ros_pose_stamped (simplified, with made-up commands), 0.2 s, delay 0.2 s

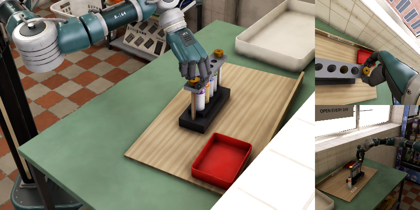R 605 -385 179, -1 0 -100, 59 -81 -1, 31, tips 15 24 124, 24 70 125, 7 70 125, -10 41 64, -21 38 58. Base. Camera 530 -1220 748, -3 79 -61, 100 -1 -5
pose: {position: {x: 0.6045, y: -0.3846, z: 0.1792}, orientation: {x: -0.951, y: -0.310, z: 0.003, w: 0.003}}
gripper: {position: 0.0315}
thumb: {thumb_x: 0.0153, thumb_y: 0.0237, thumb_z: 0.1241}
index: {index_x: 0.0240, index_y: 0.0700, index_z: 0.1251}
middle: {middle_x: 0.0067, middle_y: 0.0704, middle_z: 0.1251}
ring: {ring_x: -0.0102, ring_y: 0.0406, ring_z: 0.0642}
little: {little_x: -0.0213, little_y: 0.0382, little_z: 0.0582}
base: {forward: 0.0000, left: 0.0000, turn_left: 0.000}

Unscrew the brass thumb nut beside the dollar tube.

pose: {position: {x: 0.6049, y: -0.3841, z: 0.1806}, orientation: {x: -0.999, y: 0.049, z: 0.006, w: -0.002}}
gripper: {position: 0.0082}
thumb: {thumb_x: 0.0153, thumb_y: 0.0303, thumb_z: 0.1241}
index: {index_x: 0.0240, index_y: 0.0630, index_z: 0.1251}
middle: {middle_x: 0.0067, middle_y: 0.0636, middle_z: 0.1251}
ring: {ring_x: -0.0103, ring_y: 0.0405, ring_z: 0.0664}
little: {little_x: -0.0215, little_y: 0.0386, little_z: 0.0597}
